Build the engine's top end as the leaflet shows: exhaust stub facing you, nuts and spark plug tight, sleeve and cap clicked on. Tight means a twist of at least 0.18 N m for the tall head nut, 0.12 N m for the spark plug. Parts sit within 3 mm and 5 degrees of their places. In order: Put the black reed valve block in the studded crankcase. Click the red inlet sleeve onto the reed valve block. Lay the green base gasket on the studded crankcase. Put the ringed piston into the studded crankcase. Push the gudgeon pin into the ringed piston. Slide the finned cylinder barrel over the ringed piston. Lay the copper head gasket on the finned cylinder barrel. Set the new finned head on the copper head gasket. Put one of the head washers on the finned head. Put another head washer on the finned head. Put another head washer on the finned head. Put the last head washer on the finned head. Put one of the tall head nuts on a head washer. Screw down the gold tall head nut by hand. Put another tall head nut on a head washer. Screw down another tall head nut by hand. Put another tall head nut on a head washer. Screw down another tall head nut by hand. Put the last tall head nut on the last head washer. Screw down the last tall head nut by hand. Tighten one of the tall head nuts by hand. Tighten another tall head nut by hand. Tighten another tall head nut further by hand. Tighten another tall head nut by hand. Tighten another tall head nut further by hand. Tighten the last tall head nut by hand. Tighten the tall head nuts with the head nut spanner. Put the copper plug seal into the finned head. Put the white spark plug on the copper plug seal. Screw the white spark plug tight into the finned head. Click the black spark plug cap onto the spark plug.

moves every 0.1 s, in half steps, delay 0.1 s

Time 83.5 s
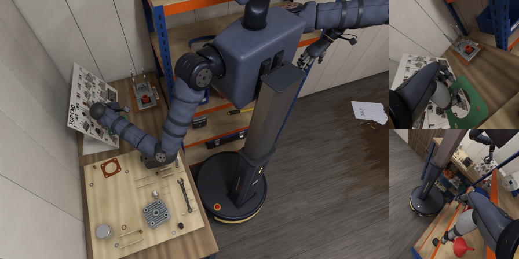C556 R645723495500600500413500451096t515488623i521606624m504606625r487607622l472604602e667623452 L403737431500600501508501400008t518470607i518438608m506455563r489457556l478458551e468708365

L506484605500516500500t500491495i502510494e457504565
L508488605500512500500
L508488607502508500500
L508490607502506500500
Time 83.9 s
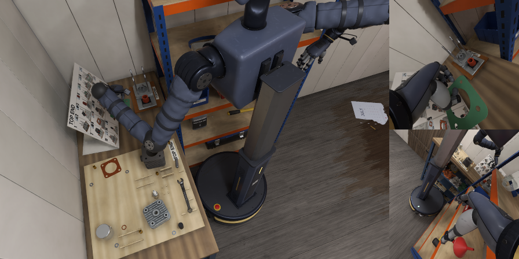C556 R645723495500600500413500451096t515488623i521606624m504606625r487607622l472604602e667623452 L405734454500600501497501400008t518470607i518438608m506455563r489457556l478458550e457708378

L510492606
L513492608
L515494607502496502500
L516496605502494502500
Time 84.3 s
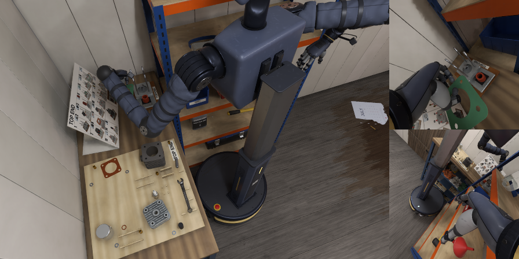C556 R645723495500600500413500451096t515488623i521606624m504606625r487607622l472604602e667623452 L406732475501600501495501400008t517470607i518438608m506455563r489457556l478458550e451708395

L518496604500490500500e506502585
L518496604500486500500
L521500598502482502500
L521502588502480502500
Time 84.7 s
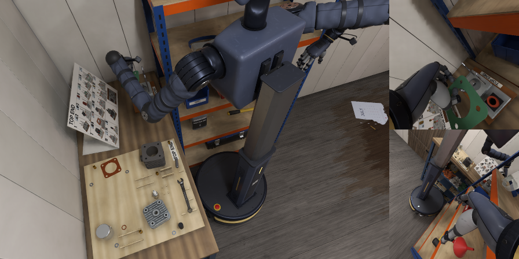C556 R645723495500600500413500451096t515488623i521606624m504606625r487607622l472604602e667623452 L410731498501600501502501400008t517470607i518438608m506455563r489457556l478458550e451708413

L519506572500482502500
L518512554500486502500
L511514534502490500500
L505506515t500493496i502509495
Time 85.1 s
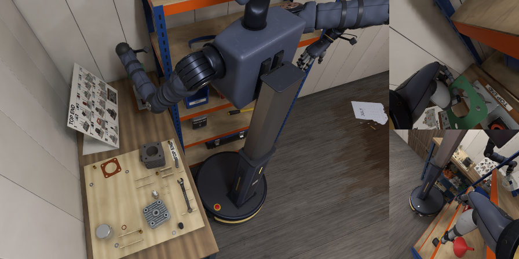C556 R645723495500600500413500451096t515488623i521606624m504606625r487607622l472604602e667623452 L414733515500600502515501401008t517470607i518438608m506455563r489457556l478458551e455707425

Lt500496498i501507497
L500500498t500497498i501506497
Ll501500501
Lm500500501
